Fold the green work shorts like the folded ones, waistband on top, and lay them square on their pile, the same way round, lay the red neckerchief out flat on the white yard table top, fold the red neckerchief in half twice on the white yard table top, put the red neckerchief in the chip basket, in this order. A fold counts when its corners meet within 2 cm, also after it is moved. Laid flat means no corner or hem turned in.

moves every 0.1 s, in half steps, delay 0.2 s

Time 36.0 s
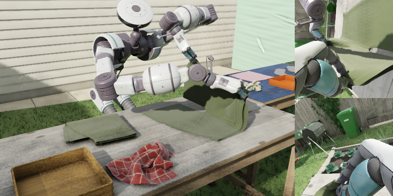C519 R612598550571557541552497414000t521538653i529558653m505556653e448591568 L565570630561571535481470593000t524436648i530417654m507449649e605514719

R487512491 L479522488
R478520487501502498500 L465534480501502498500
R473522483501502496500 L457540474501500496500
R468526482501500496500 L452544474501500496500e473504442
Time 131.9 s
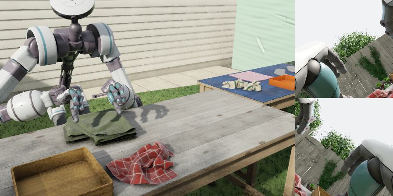C519 R421605515534549420535414462057t522519653i530596654m505596654e279626562 L465604533532549419487587548056t521481653i530404655m506403654e476659684

Le579452492
Le577448491
Le574446489
L503500500e571444487
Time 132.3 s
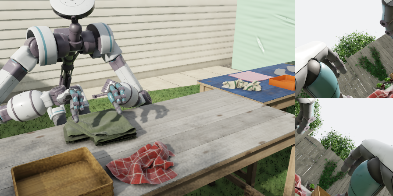C519 R421605515534549420535414462057t522519653i530596654m505596654e279626562 L465604533533549419487587548056t521481653i530404655m506403654e491651683

Le568442484
Le566440483
Le563436481
Le558436480
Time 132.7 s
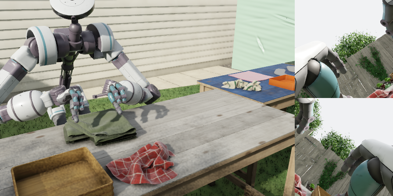C519 R421605515534549420535414462057t522519653i530596654m505596654e279626562 L465604533533549419487587548056t521481653i530404655m506403654e505640681

Le555434478
Le551434477
L500500500502500501500e547432475
Le545432475
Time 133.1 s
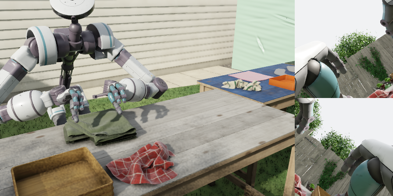C519 R421605515534549420535414462057t522519653i530596654m505596654e279626562 L465604533533549419488587548056t521481653i530404655m506403654e517628677

Le541432473
L502498501e539432473
Le535430471
Le531428470
